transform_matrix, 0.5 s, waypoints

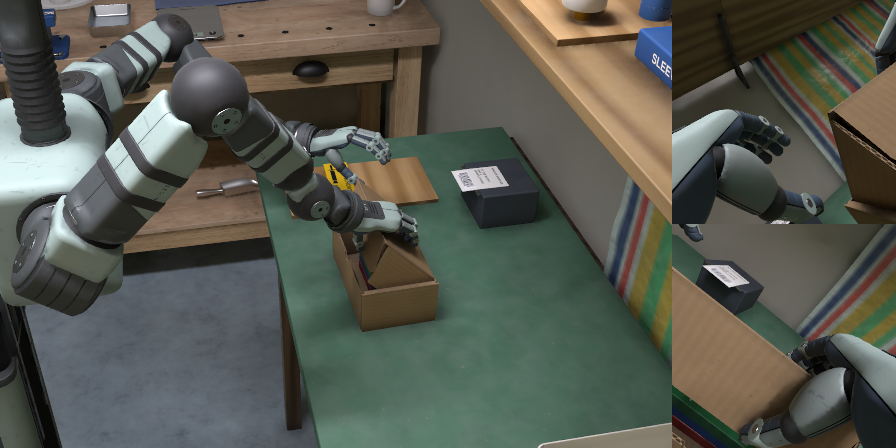R 539 -26 971, 19 27 -94, 98 3 20, 62, tips 14 2 105, 18 74 106, 4 79 105, -10 86 103. L 556 136 1000, 64 -51 -58, -56 21 -80, 54, tips 12 -6 105, 18 -73 105, 4 -73 106, -11 -73 102. Base. Camera 244 -1127 1835, 16 79 -59, 98 -19 0
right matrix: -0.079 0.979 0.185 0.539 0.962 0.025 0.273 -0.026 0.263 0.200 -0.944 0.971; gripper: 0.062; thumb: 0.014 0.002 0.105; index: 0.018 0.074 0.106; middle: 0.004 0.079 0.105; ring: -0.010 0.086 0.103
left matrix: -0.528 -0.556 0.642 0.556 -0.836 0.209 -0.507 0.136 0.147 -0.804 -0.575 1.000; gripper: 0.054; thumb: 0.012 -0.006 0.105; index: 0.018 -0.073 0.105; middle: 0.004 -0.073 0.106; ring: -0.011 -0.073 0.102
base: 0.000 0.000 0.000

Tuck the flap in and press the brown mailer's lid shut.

right matrix: -0.127 0.928 0.351 0.534 0.960 0.026 0.278 -0.027 0.249 0.372 -0.894 0.955; gripper: 0.045; thumb: 0.013 0.006 0.105; index: 0.018 0.068 0.105; middle: 0.004 0.076 0.105; ring: -0.010 0.086 0.102
left matrix: -0.332 -0.675 0.658 0.568 -0.936 0.153 -0.315 0.154 0.112 -0.721 -0.683 1.014; index: 0.017 -0.073 0.105
